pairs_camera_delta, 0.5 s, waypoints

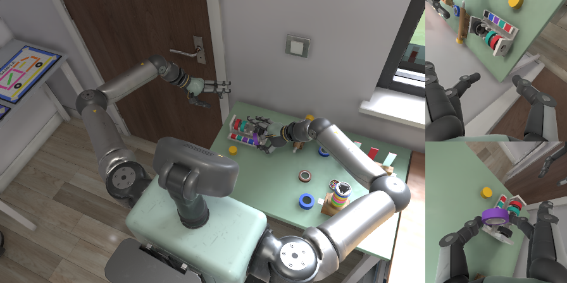R 180 -13 1364, -56 10 82, -21 -98 -2, 44, tips 0 -33 145, 23 84 143, 0 28 146, -23 79 145. L 5 -173 1462, 74 42 52, -67 42 61, 58, tips 0 39 145, 23 -102 129, 0 -37 146, -23 -101 131. Base. Camera 1250, -10 -56 -82

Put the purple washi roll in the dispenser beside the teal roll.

R: position x=-16 y=-64 z=+51 rotation rx=-23.0 ry=-0.5 rz=+30.8 grip=-14 thumb thumb_x=+0 thumb_y=+14 thumb_z=-3 index index_x=+0 index_y=+5 index_z=-3 middle middle_x=+0 middle_y=-18 middle_z=-5 ring ring_x=+0 ring_y=+0 ring_z=+0 | L: position x=+0 y=+0 z=+0 rotation rx=-0.1 ry=+0.0 rz=+0.0 grip=+1 thumb thumb_x=+0 thumb_y=+0 thumb_z=+0 index index_x=+0 index_y=+0 index_z=+0 middle middle_x=+0 middle_y=+0 middle_z=+0 ring ring_x=+0 ring_y=-2 ring_z=-2
